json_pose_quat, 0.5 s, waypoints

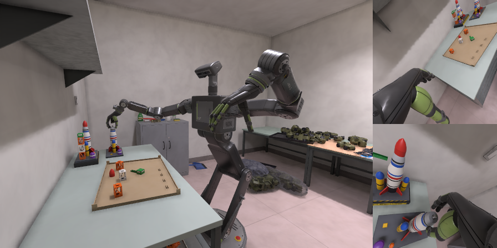R 530 -662 224, 1 1 -100, 68 -74 0, 45, tips 15 17 125, 24 77 126, 6 77 125, -10 41 63, -22 40 56. L 442 499 365, 1 -1 -100, -76 65 -1, 96, tips 15 12 123, 21 -106 124, 4 -106 125, -13 -107 122, -28 -104 102. Base. Camera 873 838 459, -59 -79 -15, -80 60 0
{"right": {"position": [0.530, -0.662, 0.224], "rotation": [0.003, -0.932, -0.363, -0.007], "gripper": 0.045, "thumb": [0.015, 0.017, 0.125], "index": [0.024, 0.077, 0.126], "middle": [0.006, 0.077, 0.125], "ring": [-0.010, 0.041, 0.063], "little": [-0.022, 0.040, 0.056]}, "left": {"position": [0.442, 0.499, 0.365], "rotation": [0.001, -0.420, 0.908, -0.006], "gripper": 0.096, "thumb": [0.015, 0.012, 0.123], "index": [0.021, -0.106, 0.124], "middle": [0.004, -0.106, 0.125], "ring": [-0.013, -0.107, 0.122], "little": [-0.028, -0.104, 0.102]}, "base": [0.000, 0.000, 0.000]}

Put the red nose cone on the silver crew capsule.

{"right": {"position": [0.547, -0.598, 0.249], "rotation": [0.001, -0.903, -0.429, -0.007], "ring": [-0.010, 0.041, 0.066], "little": [-0.022, 0.040, 0.058]}, "left": {"position": [0.442, 0.500, 0.365]}}
